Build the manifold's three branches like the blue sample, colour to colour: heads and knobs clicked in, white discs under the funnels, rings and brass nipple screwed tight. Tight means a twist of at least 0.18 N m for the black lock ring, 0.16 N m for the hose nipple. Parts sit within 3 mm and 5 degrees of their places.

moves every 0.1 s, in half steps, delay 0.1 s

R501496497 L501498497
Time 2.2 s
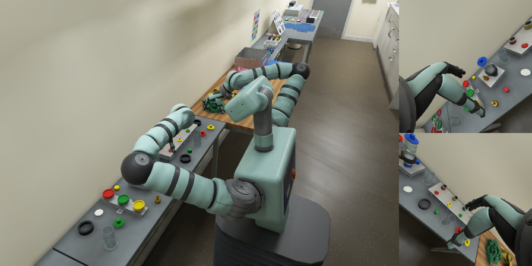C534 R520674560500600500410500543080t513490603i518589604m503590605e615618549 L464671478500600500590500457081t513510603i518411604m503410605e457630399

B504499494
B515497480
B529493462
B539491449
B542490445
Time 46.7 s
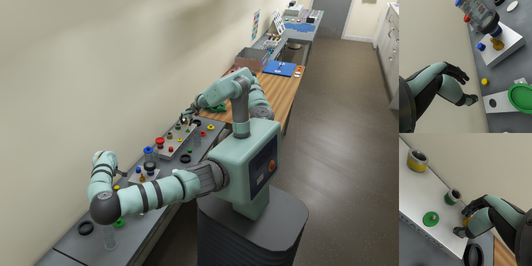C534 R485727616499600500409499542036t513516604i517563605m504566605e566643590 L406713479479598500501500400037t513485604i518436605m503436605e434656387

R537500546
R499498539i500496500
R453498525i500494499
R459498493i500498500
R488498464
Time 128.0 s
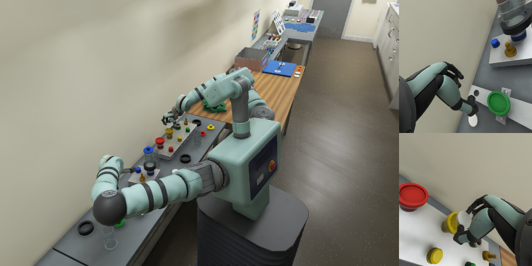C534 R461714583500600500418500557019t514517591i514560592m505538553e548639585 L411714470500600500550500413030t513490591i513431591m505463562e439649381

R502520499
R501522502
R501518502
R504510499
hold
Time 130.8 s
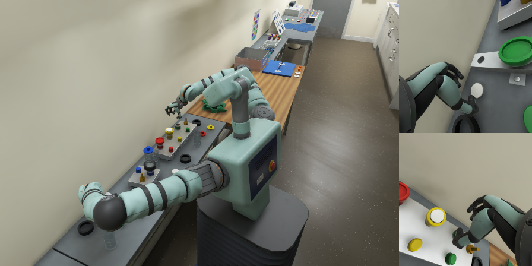C534 R467703591499600500418500557028t513511591i513568592m505537562e558635586 L393733454500600500551500414030t513490591i513431591m505463562e439653380

hold
hold
L503516503
L503534503499500503500
L503538501
L504532501500500500500
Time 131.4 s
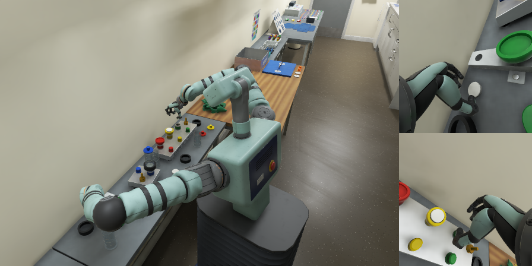C534 R467703591499600500418500557028t513511591i513568592m505537562e558635586 L394737454500600500551500414030t513490591i513431591m505463562e438655381

R504496499 L504520501
L502510499t500497500i500503501
L502502499t500495499i500505500
L503500501t501495499i501505500
Lt501496500i501505500
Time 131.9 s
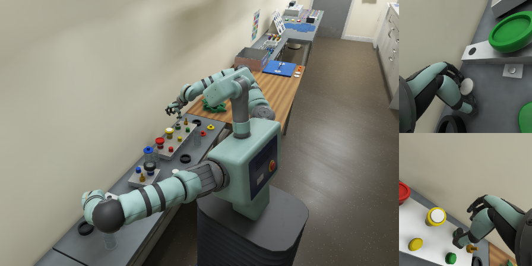C534 R467703591499600500418500557028t513511591i513568592m505537562e558635586 L394742454500600500551500414027t513488591i513434591m505463562e437658382

Lt500497500i500505500
Lt500498500
Lt500498500i500504501
Lt500501500i500501500
Lt500499499i500503499m500500498
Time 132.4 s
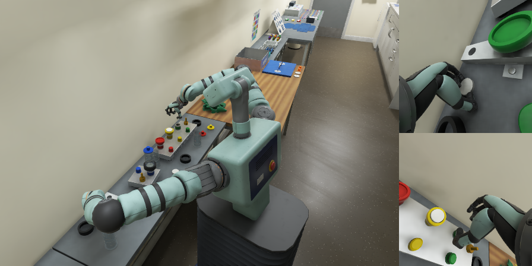C534 R467703591499600500418500557028t513511591i513568592m505537562e558635586 L394743455500600500551500414020t513484590i514439591m505463562e437658382

Lt500498499m500500497
Lt501496499i501505499
Lt500496500m500500497
Rt501499503i500502504m500500504
Rt501493509i501509511m499503519 Lm500500497
Rt502486512i503517512m498522536 Lt500496499
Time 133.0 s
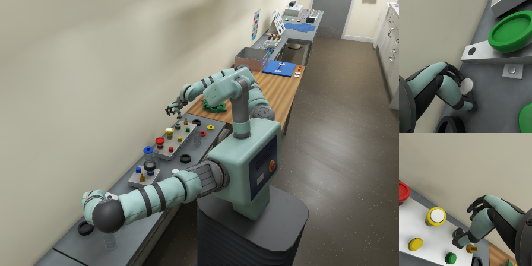C534 R467703591499600500418500557030t513510593i513569594m505536565e558635586 L394743455500600500551500414019t514483590i514440591m505463558e437658382

Rt500481509i504515508m498544537 Lm500500497
Rt499485504i504511502m499548524
Rt498492500m500534507
Rm500516500 Li500505499m500499498
hold
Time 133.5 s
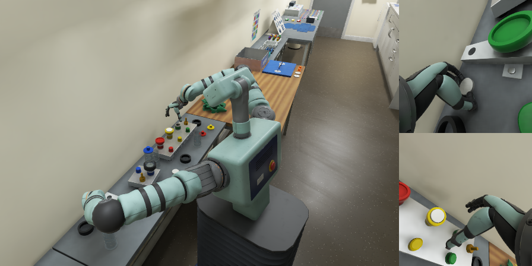C534 R467703591499600500418500557080t513490603i517589604m503586606e558635586 L394743455500600500551500414019t514483590i514440591m505463554e437658382

Rt500502501i500497501m500497500 L503494501
Rt500508501i500492501m500490500 L506470506
Rt500512501i500489501m500488500 L513442514
Rt500503501i500498501m500501500 L530424532
Rt500506502i500497501m500501500 L545418552500502500500
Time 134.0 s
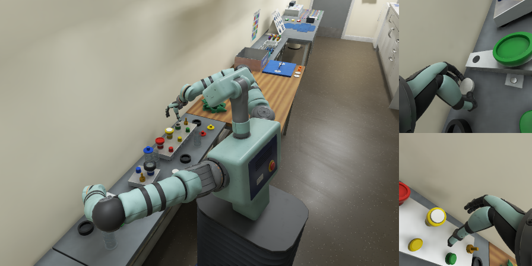C534 R467703591500600500418500557069t513497604i517580606m503579605e558635586 L396735457500600500551500414019t514483590i514440591m505462553e438655381

Rt500499500i500497500m500497500 L551418561
Rt500500499i500498499m500496500 L551420561
Ri500500499m500496500 L551420561500502500500
Rt500501499i500499499 L551418561
Rt500503500 L551418561501502497500
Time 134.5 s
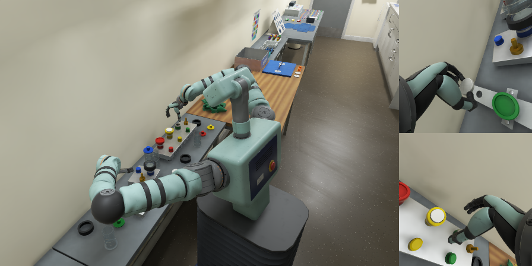C534 R467703591500600500418500557067t513499605i517579606m503578605e558635586 L408713474499600499550500413019t514483590i514440591m505462553e437650383

Rt500502500i500499500m500499500 L550418559
Rt500506501i500496501m500497500 L551420561500504500500e478484546
Rt499500500i500499500m500499500 L551420561e477482555
Rt500504500i500496500m500499500 L552426565500502500500e475484564
Rt500506500i500496500m500498500 L552436571e475484574
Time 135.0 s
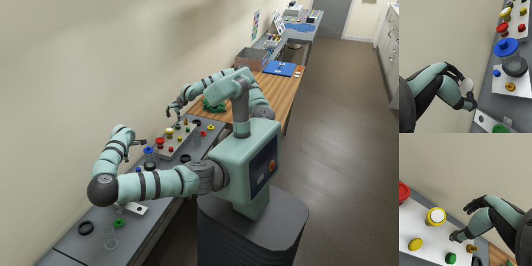C534 R467703591500600500418500557060t513503605i517575606m503575605e558635586 L422691490499600500548500412019t514483590i514440591m505462553e432646394

Rt500499500i500502500m500501500 L552456582500502500500e474488591
L550480591500504500500e478494603
L545508594
L541532594502502499500
L536544593
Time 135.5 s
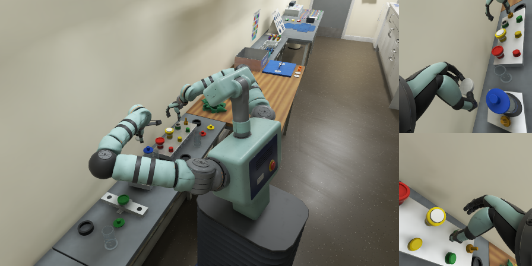C534 R467703591499600500418500557061t513502605i517576606m503576605e558635586 L434686515500600499546499411019t514483590i514440591m505462553e426643419

L536550591502502499500
L535550589
L533550590503502501500
L533550590
L533550588503502501500
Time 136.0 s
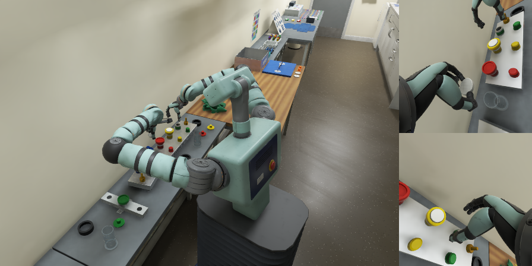C534 R467703591499600500418500557062t513502605i517576605m503576605e558635586 L444700541500600499545499411019t514483590i514440591m505462553e427651447

L529548579
L523546566502502499500
L514540542
L507532519
L501516504
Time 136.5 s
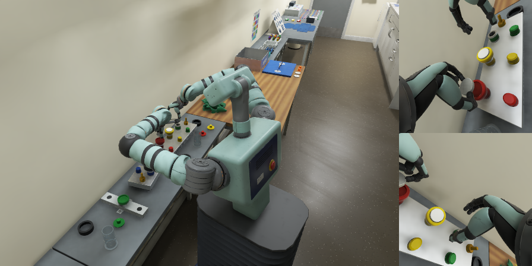C534 R468703591499600500418500557062t513502605i517576605m503576605e558635586 L450712558500600499543499410019t514483590i514440591m505462553e436661466

L499504496503500501500
hold
hold
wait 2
R499496496
R498496494 L498496494
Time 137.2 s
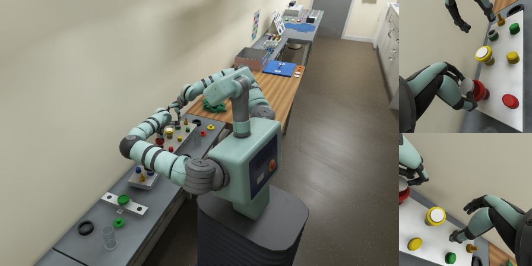C534 R467703591499600500418500557062t513502605i517576605m503576605e558635586 L450714559500600500543500410019t514483590i514440591m505462553e436663467

hold
hold
hold
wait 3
L501510497
L502522499
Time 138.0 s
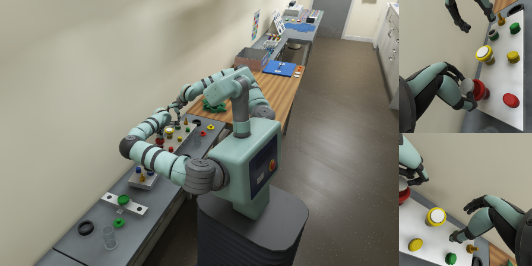C534 R467703591499600500418500557062t513502605i517576605m503576605e557635586 L450714559500600500543500410019t514483590i514440591m505462553e436663467

L499522498
L499518498
L501510497
hold
hold
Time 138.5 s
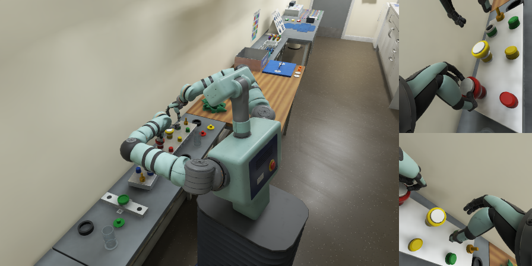C534 R467703591499600500418500557062t513502605i517576605m503576605e557635586 L450719559500600500543500410019t514483590i514440591m505462553e436666467

hold
L501498497t500499500i500503500
Lt500499500i500501500
Lt500501500i500499500
Lt500502500i500498500
Lt500503500i500497500
Lt499503500i499497500
